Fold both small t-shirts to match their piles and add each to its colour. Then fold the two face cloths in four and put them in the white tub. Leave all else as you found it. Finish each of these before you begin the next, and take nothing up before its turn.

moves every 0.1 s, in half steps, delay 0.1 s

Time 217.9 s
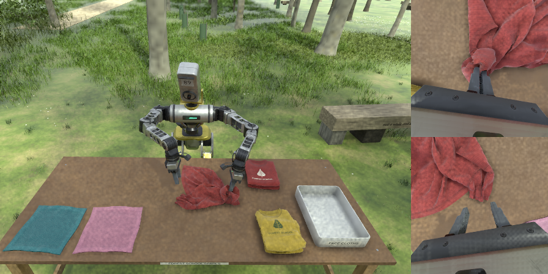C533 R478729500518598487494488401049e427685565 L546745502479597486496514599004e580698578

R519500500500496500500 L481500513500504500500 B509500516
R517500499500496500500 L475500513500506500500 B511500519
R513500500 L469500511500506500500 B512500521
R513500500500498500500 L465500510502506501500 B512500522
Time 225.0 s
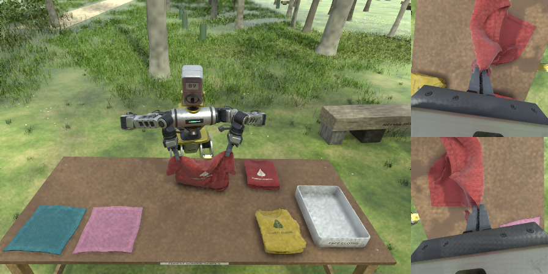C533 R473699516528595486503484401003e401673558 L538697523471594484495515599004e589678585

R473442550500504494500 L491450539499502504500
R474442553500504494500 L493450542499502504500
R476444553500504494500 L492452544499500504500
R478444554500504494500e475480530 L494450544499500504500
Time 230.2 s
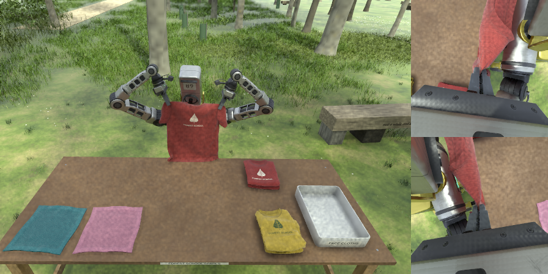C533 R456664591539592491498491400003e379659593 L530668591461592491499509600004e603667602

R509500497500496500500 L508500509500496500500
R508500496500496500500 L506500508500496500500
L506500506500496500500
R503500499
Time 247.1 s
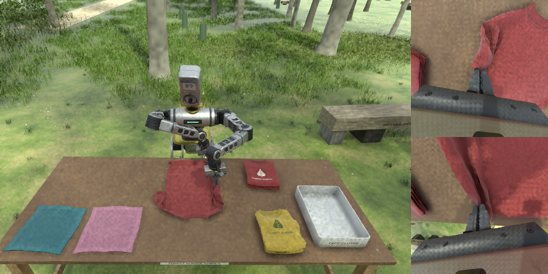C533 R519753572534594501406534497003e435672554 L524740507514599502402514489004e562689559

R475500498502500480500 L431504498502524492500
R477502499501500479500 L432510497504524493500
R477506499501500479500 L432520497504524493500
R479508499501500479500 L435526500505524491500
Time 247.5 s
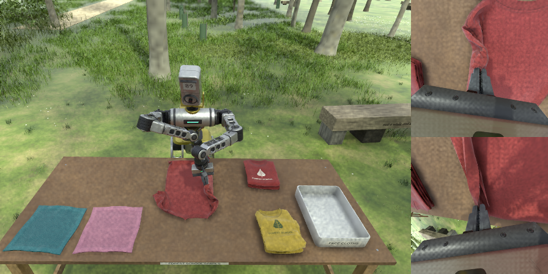C533 R514753572548588501412548498003e423675553 L509741506520598501402520507004e547690557

R479512499501500479500 L441536500507524492500
R481514500501500479500 L448544498507526492500
R485518499501500477500e446552499 L461554498507528492500
R489518501501500477500e449560500 L470558501507528492500
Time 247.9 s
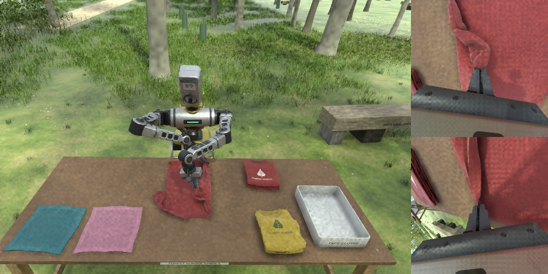C533 R509756572563578502422563498003e412684553 L496751506527596502408526529004e531696557

R494516500502500482500e460556501 L481548500506522494500
R498512499500500487500e472544501 L490534499504514495500
R500508500500500494500e489524501 L496520499501508498500
Re496508501 L500506500500504500500
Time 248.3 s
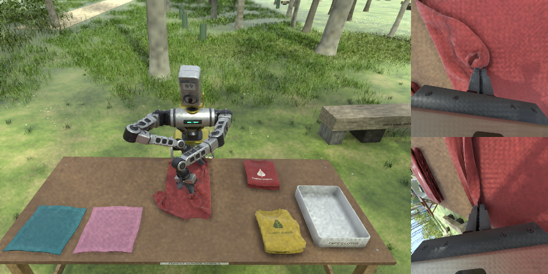C533 R508759572570572502428570498003e405693553 L493759506531595502413528540004e525701558

hold
hold
hold
hold
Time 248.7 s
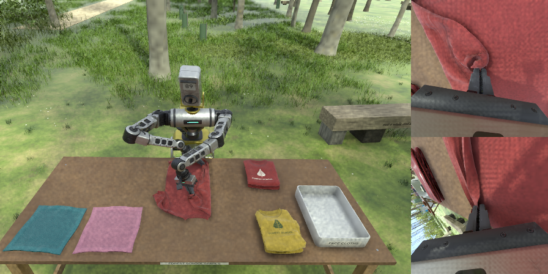C533 R508759572570571502429570498003e405693553 L493759506531595501413528541004e526701558

hold
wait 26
R492500499500500494500
R483498501500500487500
R477496499499500485500
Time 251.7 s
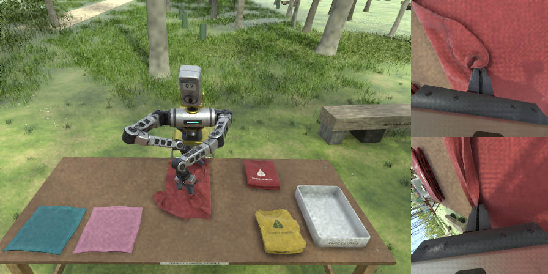C533 R506759572574567502433574498003e401695554 L493759506531595501413528541004e526701558

R479496499500500487500
hold
hold
hold
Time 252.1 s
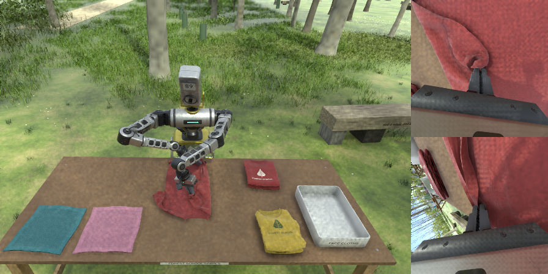C533 R504758572577564502436577498003e395698557 L493759506531595501413528541004e526701558

hold
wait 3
R506500500500502500500
R513500500499502502510e516498490 L498502499500500500510
R513498500499500504500 L496500501
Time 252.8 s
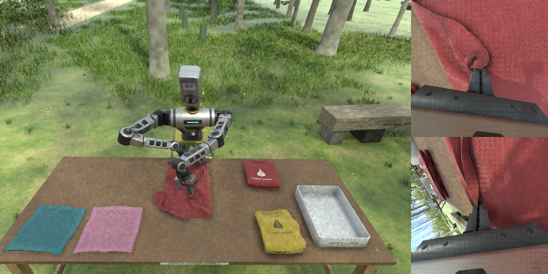C533 R506758572576565501435576499013e397698556 L493759506531595501413528541014e526701558

R506494500500500506510 L491498503498498499516
R494492500 L483496507
R481494500 L476494509
R475490500499500504500 L476490509499498502500
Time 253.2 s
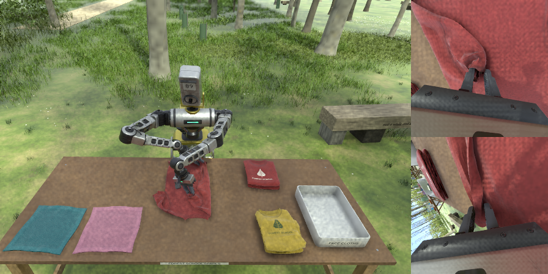C533 R503757572574567501433574499022e398694556 L489758508531595501413528540022e523700558

R473488499499500508500 L479484508499494504500
R475484500500500513500 L481480506498492506500
R475482500499500515500e506432515 L481478506498490508500
R477482501499500516500e511426516 L484478505498492508500
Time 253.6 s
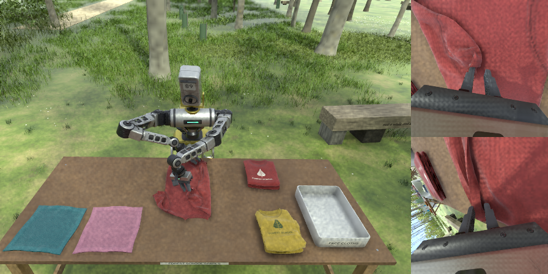C533 R499754572569573501428569499022e396683559 L485754509527596501410525535022e522698559

R479480499499500516500 L486476504498492506500
R481478500501500517500 L486476504498494506500
R483478501501500515500 L488476504498494506500
R487482500500500513500 L493482502498496506500
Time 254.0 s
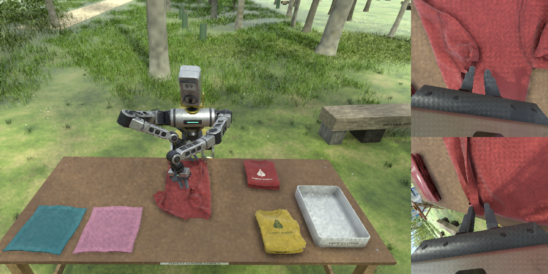C533 R494749572559581501419559499022e399670564 L483749510523597501407521529022e523696559

R492488498499500510500e509470511 L494488500499498504500
R496494499e508482507
hold
L500500500
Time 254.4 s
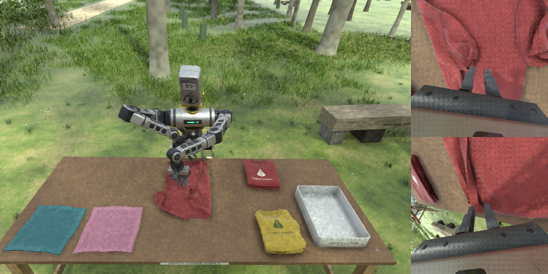C533 R493748572556583501417556498022e400666566 L482748510521598501406520529022e523695559

hold
R502500501500500500497 L503498499500500500497
R508500501501500503500 L511500493
R518500502501500504495 L521500488500500500495
R528502503499500508500 L533502483
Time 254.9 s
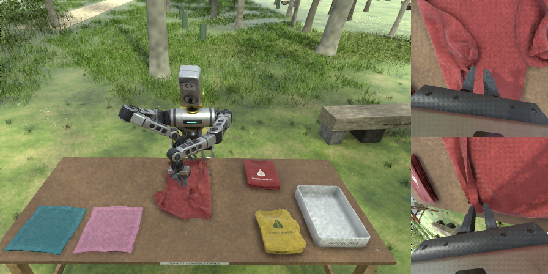C533 R494747572555583501417555499014e403665565 L483748509521598501406520529014e524695558

R537504504499500510496 L540502480499500502496
R539506504501500511500 L545502477
R539508502501498511500 L547502480
R541512503500498513500 L546504481
